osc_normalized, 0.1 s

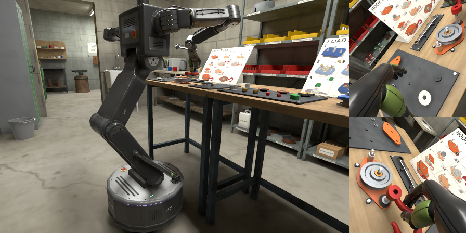R 395 -21 940, 0 1 -100, 88 47 1, 10, tips 13 34 124, 22 58 125, 6 60 124, -10 43 56, -22 42 51. L 394 386 977, -2 0 -100, -82 57 2, 96, tips 15 16 121, 21 -109 122, 4 -110 124, -13 -110 120, -29 -107 100. Base. Camera -593 -1010 996, 62 74 -26, 77 -64 1

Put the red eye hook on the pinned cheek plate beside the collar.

[0.004, 0.000, -0.013, 0.000, 0.000, 0.000, 1.00, 0.009, -0.004, 0.005, 0.000, 0.000, 0.000, 0.000, 0.000, 0.000, 0.000, 0.000, 0.000, 0.000, 0.000, 0.000, 0.000, 0.000, 0.000, 0.000, 0.000, 0.000, -1.00, 0.000, 0.000, 0.000, 0.000, 0.000, 0.000, 0.000, 0.000, 0.000, 0.000, 0.000, 0.000, 0.000, 0.000, 0.000, 0.000, 0.000, 0.000]
